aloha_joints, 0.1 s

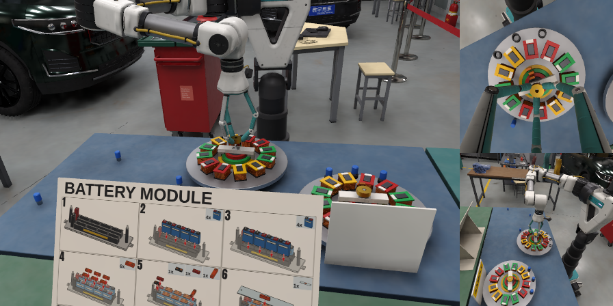R joints 96 51 -105 126 -94 79 -133, 353 -139 102, -1 1 -100, 89 46 0, 25, tips 0 -18 199, 17 10 200, -16 10 199. Torso joints 381. Base. Camera 1269 -119 573, -87 -4 -49, -2 100 -4
[1.682, 0.891, -1.839, 2.193, -1.637, 1.375, -2.315, 0.14, 0.000, -0.018, 0.199, 0.017, 0.010, 0.200, -0.016, 0.010, 0.199, 0.381, 0.000, 0.000, 0.000]

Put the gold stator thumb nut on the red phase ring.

[1.653, 0.895, -1.849, 2.174, -1.651, 1.352, -2.335, 0.06, 0.000, -0.010, 0.197, 0.004, 0.003, 0.196, -0.006, 0.004, 0.196, 0.381, 0.000, 0.000, 0.000]
